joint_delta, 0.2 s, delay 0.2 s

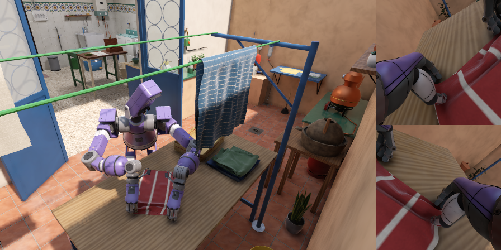R joints 113 15 -71 83 41 -90 68, 645 -6 25, -3 0 -100, 99 -13 -3, 29, tips 15 25 125, 21 68 126, 4 69 125, -12 69 122. L joints 110 38 -65 74 68 -61 9, 702 182 16, 3 -2 -100, -92 40 -3, 39, tips 14 -20 124, 21 -73 125, 4 -73 125, -13 -74 122. Torso joints 262. Base. Camera 1461 102 995, -85 16 -50, 17 99 4

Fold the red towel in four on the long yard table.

R497501499498498504499512t500494500i500507500m500506500r500507500 L498500500499500503499501t500500501i500500500m500500500r500499500 B500500500
